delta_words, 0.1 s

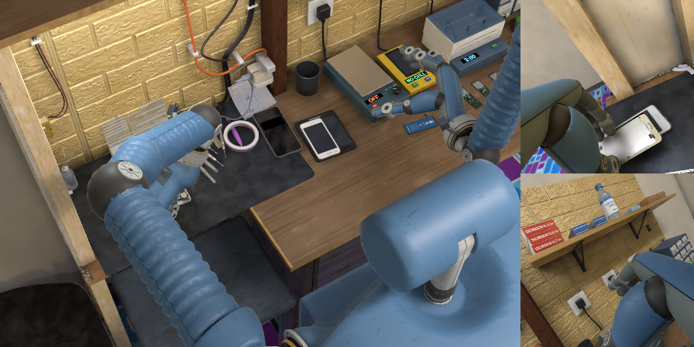R 304 1380 1265, -76 39 52, 46 -25 85, 154, tips 26 -17 196, 37 167 199, 7 168 200, -22 168 194. L -287 1563 982, -4 100 -6, 73 7 68, 39, tips 26 -42 198, 41 -106 199, 11 -109 200, -19 -67 92. Camera 1626, -2 81 58, 100 2 0

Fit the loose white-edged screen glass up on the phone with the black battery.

R right 0 tipaway 0 L right 2 up 3 tipaway 0 close 15t501491498i500503500m500507498r500499499
